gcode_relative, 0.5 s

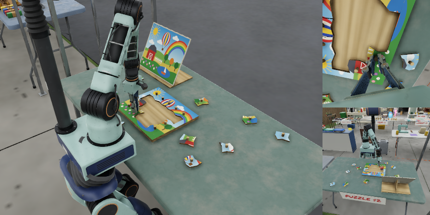R 326 283 41, 0 0 -100, -86 -50 0, 12. Base. Camera -312 -888 1019, 46 66 -59, 81 -59 -3

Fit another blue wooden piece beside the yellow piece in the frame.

G91 G1 X-0.1 Y0.4 Z0.0 A0.0 B0.0 C0.0 S34.2
